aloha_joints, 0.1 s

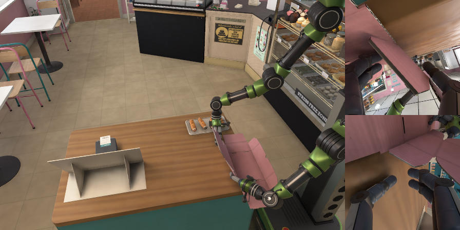R joints 15 21 45 20 -68 -103, 555 -190 31, 15 84 -52, 9 52 85, 20, tips 0 -19 145, 12 18 146, -12 18 147. L joints 11 18 32 -81 66 -78, 519 86 39, -2 -86 -51, 91 -23 36, 73, tips 0 46 146, 12 -42 145, -12 -45 147. Torso joints 781. Base. Camera 943 877 1123, -9 -78 -62, -99 15 -4
[0.196, 0.307, 0.557, -1.416, 1.154, -1.358, 0.58, 0.000, 0.046, 0.146, 0.012, -0.042, 0.145, -0.012, -0.045, 0.147, 0.260, 0.360, 0.781, 0.345, -1.188, -1.799, 0.16, 0.000, -0.019, 0.145, 0.012, 0.018, 0.146, -0.012, 0.018, 0.147, 0.781, 0.000, 0.000, 0.000]

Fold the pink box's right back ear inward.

[0.195, 0.284, 0.582, -1.426, 1.156, -1.384, 0.76, 0.000, 0.047, 0.145, 0.012, -0.085, 0.137, -0.012, -0.046, 0.147, 0.247, 0.262, 0.935, 0.338, -1.245, -1.790, 0.16, 0.000, -0.018, 0.145, 0.012, 0.017, 0.147, -0.012, 0.018, 0.146, 0.781, 0.000, 0.000, 0.000]
